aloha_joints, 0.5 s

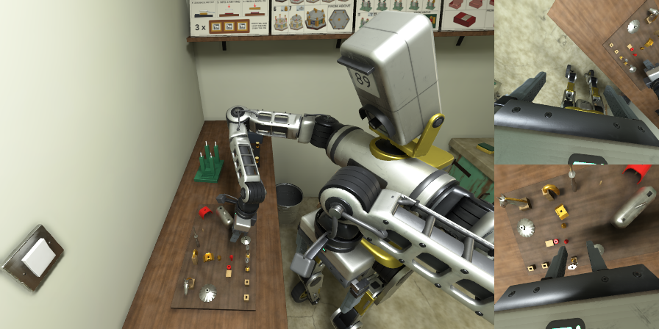R joints 97 45 -116 120 -116 75 112, 416 -198 125, 27 -17 -95, -51 -86 0, 37. L joints 119 40 -91 107 117 -100 69, 379 140 378, 0 0 -100, 0 -100 0, 110. Torso joints 478. Base. Camera 596 275 809, -36 -71 -61, -88 47 -3
[2.074, 0.693, -1.587, 1.862, 2.034, -1.747, 1.208, 1.00, 1.688, 0.777, -2.033, 2.098, -2.016, 1.314, 1.959, 0.34, 0.478, 0.000, 0.000, 0.000]

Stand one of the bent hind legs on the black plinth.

[2.076, 0.692, -1.585, 1.859, 2.037, -1.750, 1.207, 1.00, 1.625, 0.491, -1.995, 1.996, -2.006, 1.359, 2.138, 0.34, 0.476, 0.000, 0.000, 0.000]
